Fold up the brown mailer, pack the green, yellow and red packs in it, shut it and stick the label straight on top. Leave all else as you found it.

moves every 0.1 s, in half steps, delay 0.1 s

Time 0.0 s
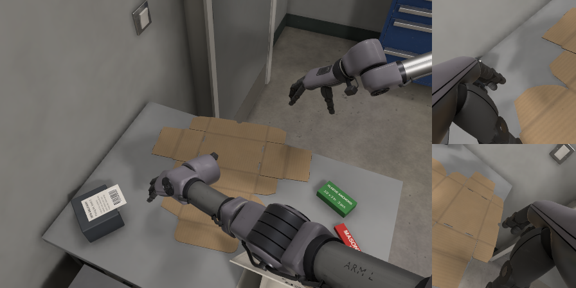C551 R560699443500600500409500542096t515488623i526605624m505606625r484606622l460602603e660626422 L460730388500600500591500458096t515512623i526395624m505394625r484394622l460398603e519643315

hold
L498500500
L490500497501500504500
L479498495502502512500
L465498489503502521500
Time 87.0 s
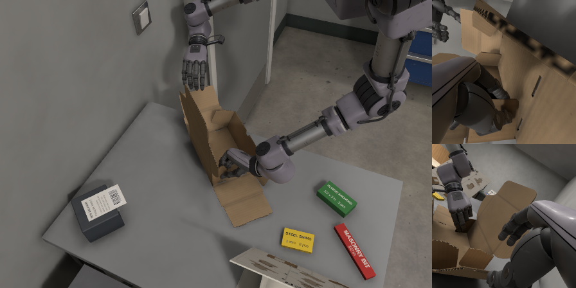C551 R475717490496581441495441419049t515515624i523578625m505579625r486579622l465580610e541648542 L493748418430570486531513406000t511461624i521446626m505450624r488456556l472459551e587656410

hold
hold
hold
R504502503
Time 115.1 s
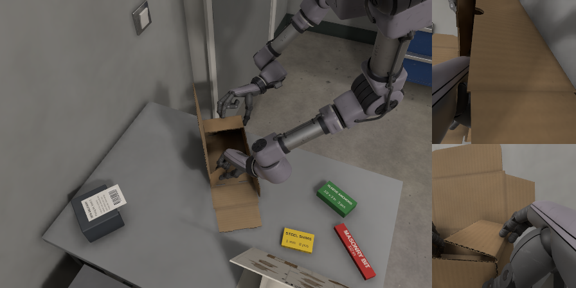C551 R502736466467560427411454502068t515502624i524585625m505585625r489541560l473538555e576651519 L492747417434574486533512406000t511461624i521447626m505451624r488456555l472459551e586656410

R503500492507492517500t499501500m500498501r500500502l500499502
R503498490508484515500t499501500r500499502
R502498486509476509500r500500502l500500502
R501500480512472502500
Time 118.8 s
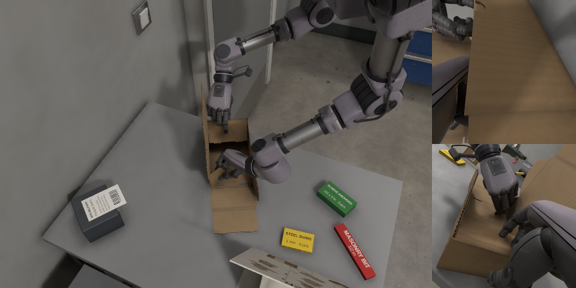C551 R496737461502598481478482404034t515517624i524584626m505547597r489540566l473537560e568657502 L491748416434574486533512406000t511462624i521447626m505451624r488456555l472459551e586656410

Rt500505499r500501498l500501498
Rt500505499i500495500m500523529
Rm500523529r500500498l500500498
Rt500502500i500495500
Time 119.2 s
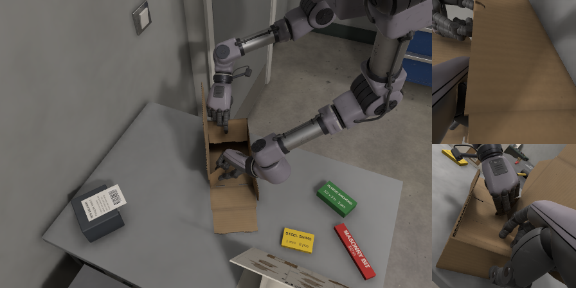C551 R496737461502598481479482404027t515522624i524582625m505546596r489541564l473538558e568657501 L491748416434574486533512406000t511462624i521447626m505451624r488456555l472459551e586656410

Rt500502500m500522530
Ri500496500
Rt500495501i499494500m500526528r500500503l500500503
Ri499494500m500529530
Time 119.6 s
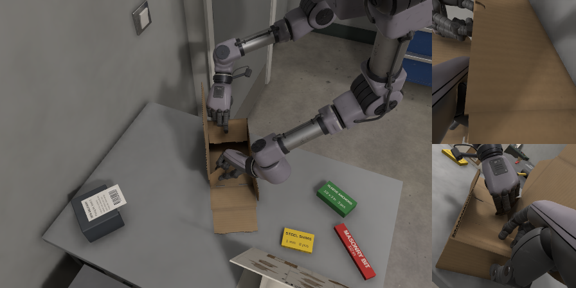C551 R496737461502598481479482404023t515525623i523579625m505545595r489540563l473538557e568657501 L491748416434574486533512406000t511462624i521447626m505451624r488456555l472459551e586656410

Ri499493500m500538532
Ri499493500m500541533
Rm500547532
Ri499493499m500547532
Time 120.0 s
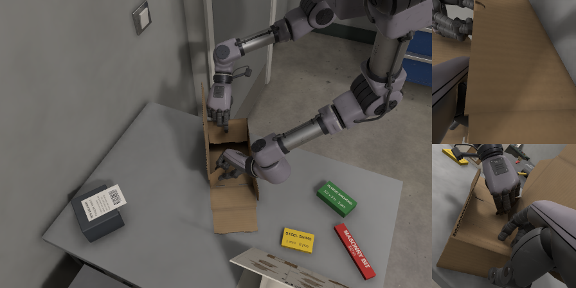C551 R496737461502598481479482404028t515519624i523577626m505547595r489540566l473538560e568657501 L491748416434574486533512406000t511462624i521447626m505451624r488456555l472459551e586656410

Ri499493499m500550531
Ri499493499m500549531
R516534500503498494500i499493499m500549531
hold
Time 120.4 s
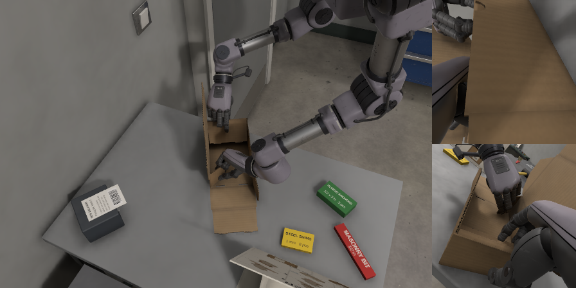C551 R496738462502598481479482404031t515519624i523576626m505555594r489540566l473538560e568657502 L491748416434574486533512406000t511462624i521447626m505451624r488456555l472459551e586656410

Ri499492499m500547532
hold
Ri499492498
hold
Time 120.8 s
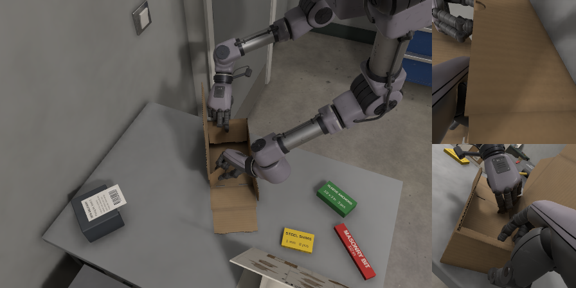C551 R496738462502598481479482404032t515519624i523575626m505557593r489540566l473538560e568657502 L491748416434574486533512406000t511462624i521447626m505451624r488456555l472459551e586656410

R515528496t500502500i500495499m500534534
R513526494506494501500t500505500i500499500m500520533
R511522492509492507500i500500501m500517533
R511518494509490509500i500500501m500517532
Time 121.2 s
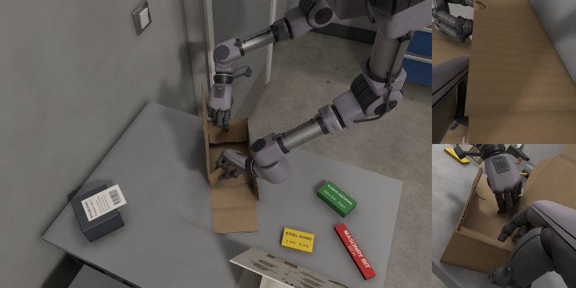C551 R496738462501598482481482403030t515521624i523574625m505556593r489540566l473538560e568657502 L491748416434574486533512406000t511462624i521447626m505451624r488456555l472459551e586656410

R511516496509490509500i500501500m500519531
R509518497508490511500t500499500i500498500m500522530
R509518497508490513500t500507499i499494499r500500499l500500499
R510516500510490516500t501513497i499491498m500521524r500500497l500500498
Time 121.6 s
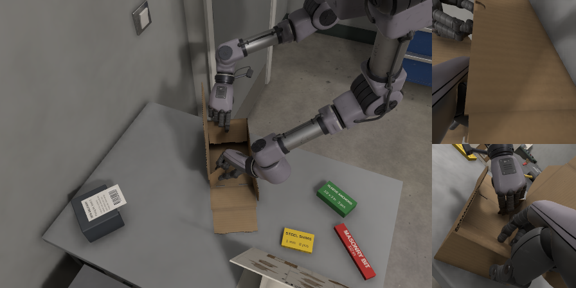C551 R495737461492599486488485402023t515524624i523574626m505549600r489540566l473538560e571656498 L491748416434574486533512406000t511462624i521447626m505451624r488456555l472459551e586656410

R512516502511488520500t501514497i499492498m500519521l500500497
R512516502513488522500t501510498m500518520r500500497
R514514500511488524500t501510497i500495499m500517518l500500498
R514512500509486524500t500512497i499494500m500516517
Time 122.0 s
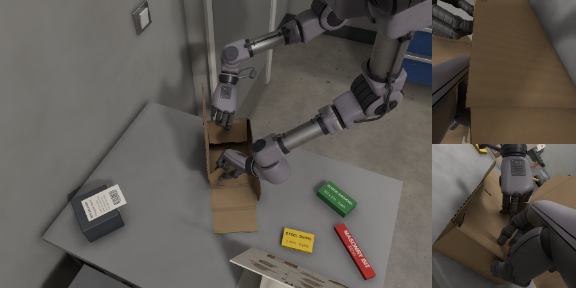C551 R495735461477597492497491400014t516530624i522568624m505550608r489540563l473538557e576654494 L491748416434574486533512406000t511462624i521447626m505451624r488456555l472459551e586656410

R514512500506486525500t501514496i499493499m500515515r500501499l500501499
R514510500506486527500t501515496i499492499m500514513l500501499
R514508500506486525500t501516495i499491498m500512512r500500499
Rt501517495i499491498m500511510r500500499l500500499
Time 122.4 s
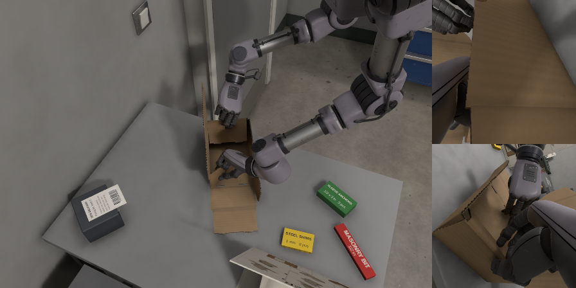C551 R495734461459591495507497400011t516531624i522565625m505549613r488541561l473539556e581652492 L491748416434574486533512406000t511462624i521447626m505451624r488456555l472459551e586656410

R509510497501496504500t501518494i499490497m500508508r500500498l500500499
Rt501520493m500508507l500500498
Rt501522493i499491498m500507507r500501498
Rt500518494i500494498m500508507r500501498l500501498
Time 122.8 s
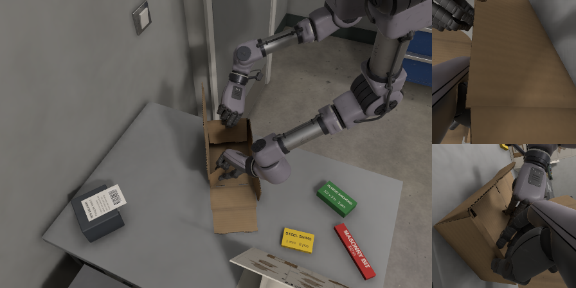C551 R496734461452588495511500401009t516532624i522562625m505549615r488541560l473539554e583651491 L491748416434574486533512406000t511462624i521447626m505451624r488456555l472459551e586656410

Rt500515496i500496500m500509508r500501498l500501498
Rt500509498i500498500m500507506
R507510495499500496500t500503500i500499500m500502502r500500501l500499501
R505510495497500493500t500500499i500500499m500501500
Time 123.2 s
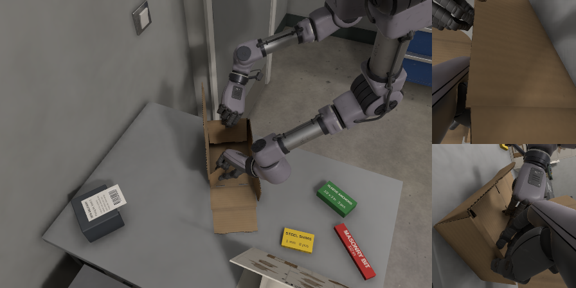C551 R496734461452588495511500401009t516531625i522562625m505548615r488542557l472540552e583651491 L491748416434574486533512406000t511462624i521447626m505451624r488456555l472459551e586656410

R505508493t500500499i500501499
R505506495499500496500i500502500m500502500
R505504497t501502500i500503501m500503501
R502504498499500496500t501502500i500504501m500503501
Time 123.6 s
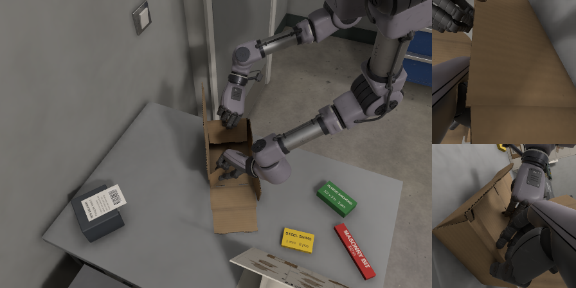C551 R496734460455589494510498401015t515526625i522563624m505550615r488542559l473539553e583651491 L492748416434574486533512406000t511462624i521447626m505451624r488456555l472459551e586656410

R503504496497502491500t501498499i501508500m500510504r500499502l500500502
R503504494496504487500t500494499i501511500m500517507r500498504l500499504
R505504495496504485500t500491499i501511500m500521508r500499505l500499504
R505504497496504485500t500493499i501506501m500516506r500499505l500499504
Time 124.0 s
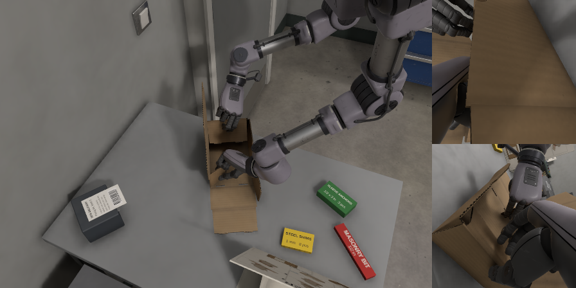C551 R496734459460592493508496400032t515520624i523572625m505563620r489541561l473538556e581652490 L492748416434574486533512406000t511462624i521447626m505451624r488456555l472459551e586656410

R504504499496504485500t500495499i500502500
R504502501496502487500t500499500m500504501
Rt500502501r500500501
R503502505
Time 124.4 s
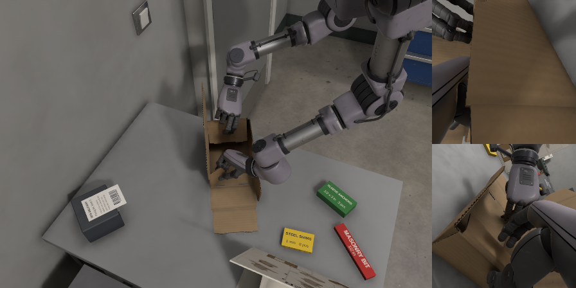C551 R497735457469595491506493400046t515515624i523576625m505575625r489540565l473537559e579653490 L492748416434574487532512406000t511462624i521448626m505451624r488456555l472459551e586656410

hold
Rt500502500
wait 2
Rt500502499
hold
Rt500503500
R503502505
hold
